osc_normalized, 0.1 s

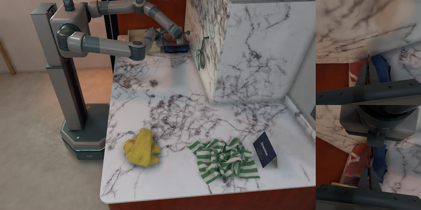R 714 174 83, 52 61 -60, 7 -73 -68, 7. L 848 188 84, 39 65 -65, 7 -73 -68, 7. Base. Camera 603 -1569 959, 1 75 -66, 100 -2 -1

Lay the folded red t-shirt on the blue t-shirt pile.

[-0.002, -0.023, -0.017, 0.005, 0.001, -0.002, 0.93, 0.004, -0.024, -0.025, 0.000, 0.000, 0.000, 0.92, 0.000, 0.000, 0.000]
